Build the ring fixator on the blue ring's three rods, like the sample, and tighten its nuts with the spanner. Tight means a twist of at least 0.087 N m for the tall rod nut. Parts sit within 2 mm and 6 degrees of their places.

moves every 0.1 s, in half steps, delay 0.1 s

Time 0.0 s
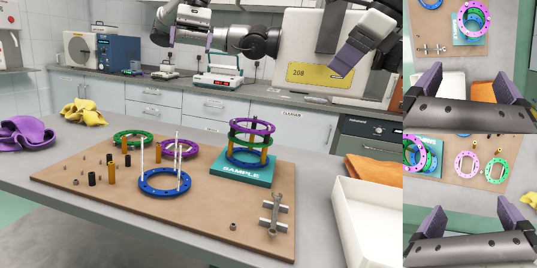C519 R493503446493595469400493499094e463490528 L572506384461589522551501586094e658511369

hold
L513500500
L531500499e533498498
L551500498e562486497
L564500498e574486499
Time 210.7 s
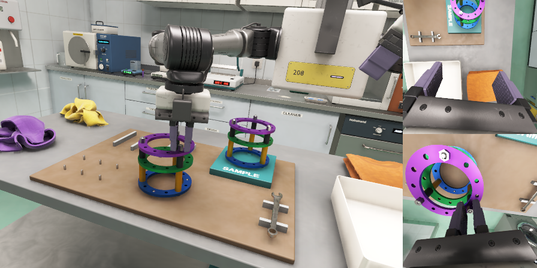C519 R495548364500600500600500502014e479503445 L588507384461589522551501586094e675509369

hold
R500500500500500500497
hold
hold
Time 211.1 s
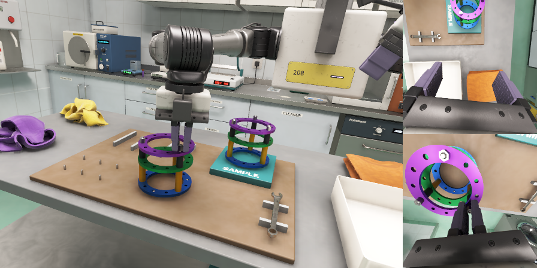C519 R495548364500600500600500502009e479503445 L588507384461589522551501586094e675509369

R498500501500508500500
R498500501500544500500
R500500500500584500496
R500500500500604500508
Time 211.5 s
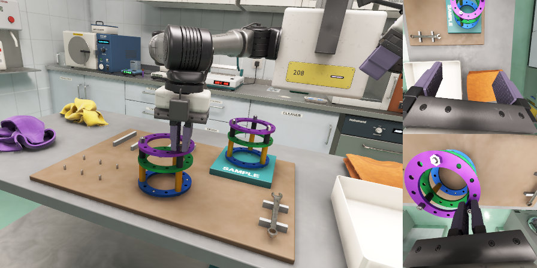C519 R495548364500600500595500470009e479504445 L588507384461589522551501586094e675509369

R498500501500608500500
R498500501500608500500
R498500501500608500500
R500500500500608500500
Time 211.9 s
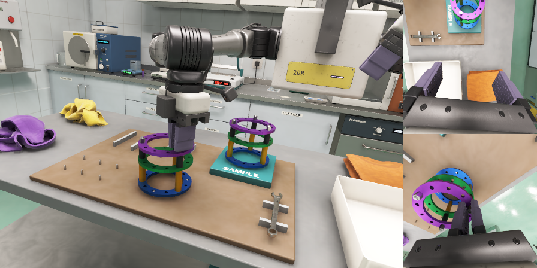C519 R495548364500600500545500411009e479505445 L588506384461589522551501586094e675509369

R498500501500608500500
R498500501500608500500
R500502500501608502500
R500502500501608502500
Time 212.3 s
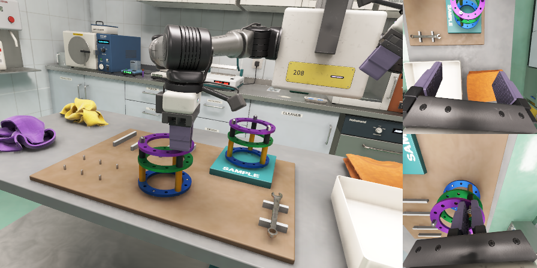C519 R495548364500600500466500406009e479506444 L588507384461589522551501586094e675509369

R498502501500608500500
R498500501500608500500
R498500501500608500500
R500500500500608500500
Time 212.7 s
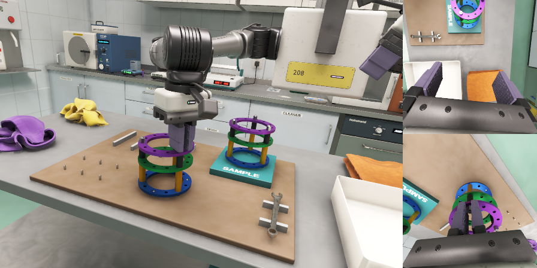C519 R495548364501600500409501459009e480508444 L588507384461589522551501586094e675509369

R500502500501608502500
R500502500501608502500
R498500501498608501500
R499500503498608501500
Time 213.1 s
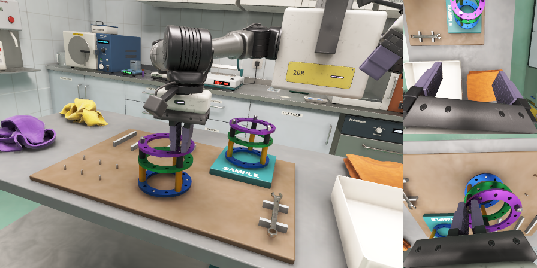C519 R495548364500600500407500537009e480509444 L588506384461589522551501586094e675509369

R499500503500608500500
R500502500500608500500
R500502500500608500500
R500500500500608500500
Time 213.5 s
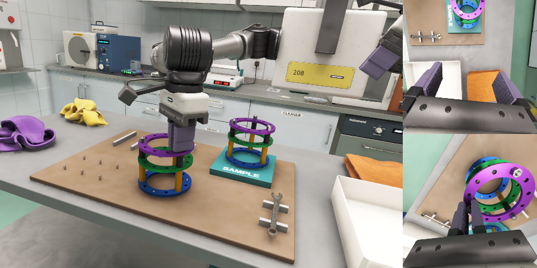C519 R495548364500600499463500593009e481511444 L588506384461589522551501586094e675509369

R500500500500608500500
R500500500500608500500e506518499
R500500500500602500510
R500500500500564500507
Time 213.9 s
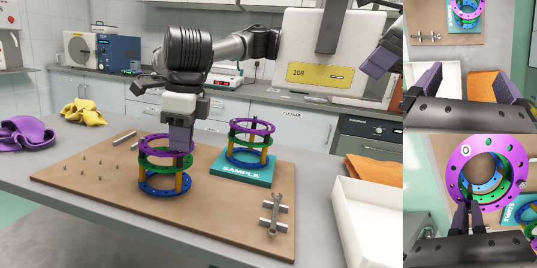C519 R495548364500600500539500592009e482515444 L588507384461589522551501586094e675509369

R500500500500522500500
hold
R500500500500500500500
hold
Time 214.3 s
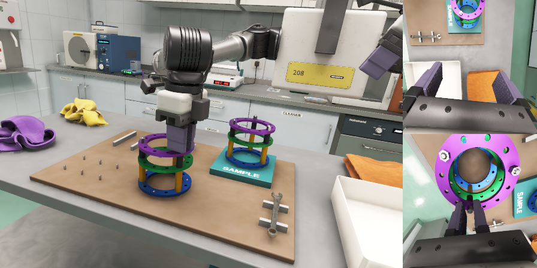C519 R495548364500600500549500587016e482515444 L588506384461589522551501586094e675509369

R500500500500492500500
R500500500500454500500
R500500500500416500500
R500500500500396500500
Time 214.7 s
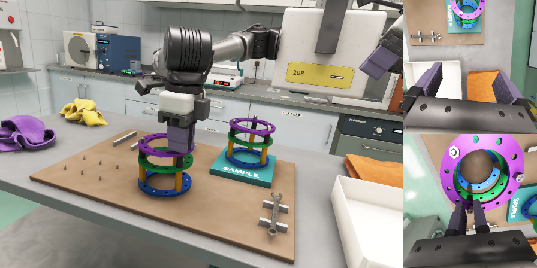C519 R495548364500600500518500598016e482514444 L588507384461589522551501586094e675509369

R500500500500392500500
R500498500500392500500
R500500500500392500500
R500500500502392499500
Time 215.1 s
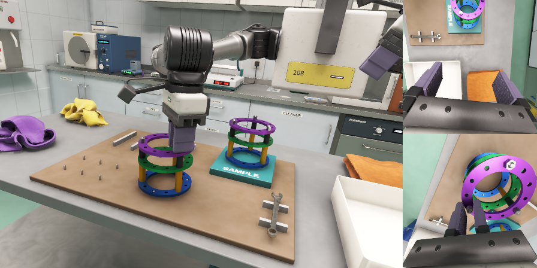C519 R495548364500600500442500581016e481512444 L588507384461589522551501586094e675509369

R498500501500392500500
R500500500500392500500
R500500500500392500500
R500500500500392500500
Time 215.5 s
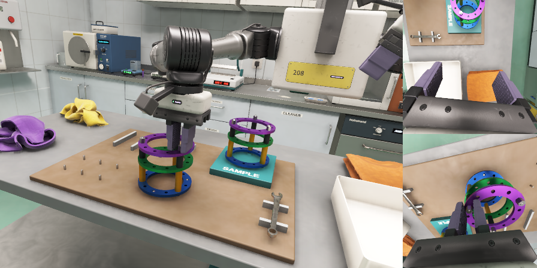C519 R495548364500600500401500514016e480510444 L588507384461589522551501586094e675509369

R500498500500392500500
R500500500500392500500
R500500500500392500500
R500500500500392500500
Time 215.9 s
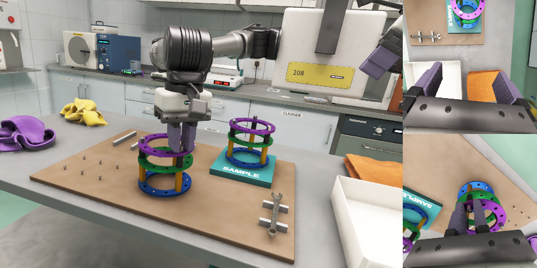C519 R495548364500600500421500439016e480508445 L588507384461589522551501586094e675509369

R500500500500392500500
R500500500500392500500
R500500500500392500500
R500500500500392500500
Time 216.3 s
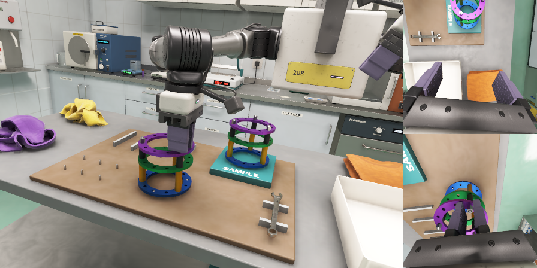C519 R495548364500600499489499401016e479506445 L588507384461589522551501586094e675509369

R500500500501392502500
R500500500501392502500
R500500500502392499500
R500498500502392499500
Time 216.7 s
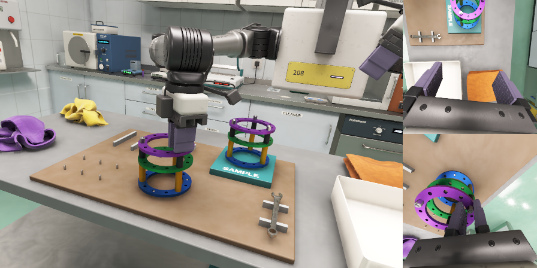C519 R495548364500600500564500423016e479505445 L588507384461589522551501586094e675509369

R500498500500392500500
R500500500500392500500
R500502500500398500500
R500500500500436500500
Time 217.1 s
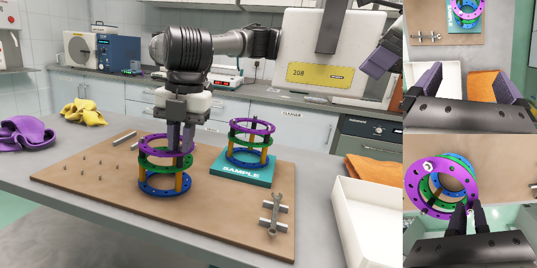C519 R495548364500600500600500492016e479504445 L588507384461589522551501586094e675509369

hold
hold
R500500500500500500500
hold
hold
R500500500500500500497
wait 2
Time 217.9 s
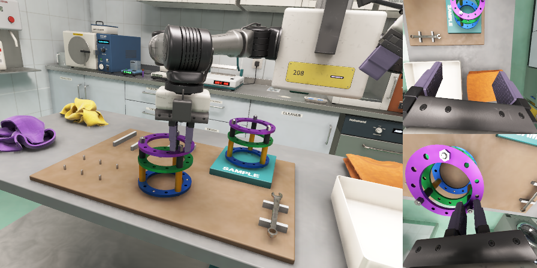C519 R495548364500600500600500502016e479504445 L588507384461589522551501586094e675509369

hold
R500500500500500500497
hold
R500500500500500500497
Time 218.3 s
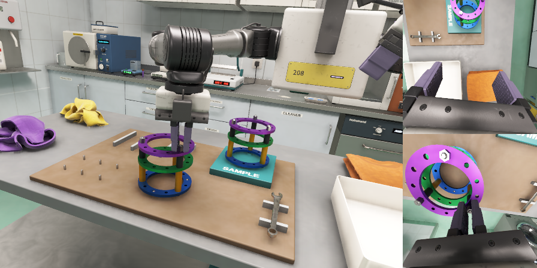C519 R495548364500600500600500502010e479504445 L588507384461589522551501586094e675509369

hold
R500500500500508500500
R500500500500546500500
R500500500500586500500
